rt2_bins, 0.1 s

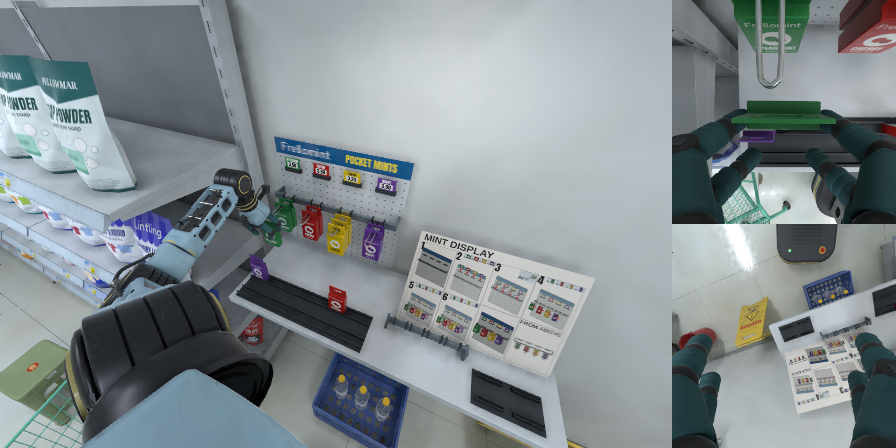R 375 -168 592, 0 0 -100, 0 100 0, 112, tips 19 -66 131, 19 66 131, -19 66 131, -19 -66 131. L 377 644 233, 29 9 -95, 34 -94 1, 52, tips 19 34 131, 19 -35 131, -19 -27 130, -19 27 130. Base. Head 45 40. Camera 113 63 762, 54 54 -64, 71 -71 0

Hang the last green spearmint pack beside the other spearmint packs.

0 128 128 128 128 128 128 0 128 128 128 128 128 128 128 128 128 128 128 128 128 128 128 128 128 128 171 128 128 128 128 128 128 128 127 129 128 128 128 128 128 128 128 128
